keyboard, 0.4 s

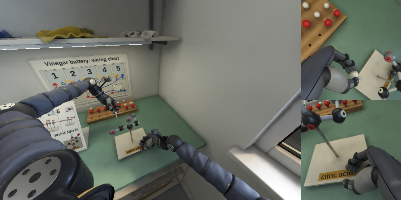R -48 555 339, -72 68 -18, -8 17 98, 21, tips 15 29 125, 23 65 126, 7 64 124, -10 40 66, -22 39 59. L -230 425 499, 45 64 -63, -21 -61 -77, 13, tips 16 -32 124, 24 -59 125, 7 -61 125, -10 -43 56, -22 -42 51. Base. Head 36 34. Camera 590, 0 56 83, 100 0 0

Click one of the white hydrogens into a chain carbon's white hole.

R> d2 f12 s3 L> d25 f4 s36 k3 e6 l6 x13
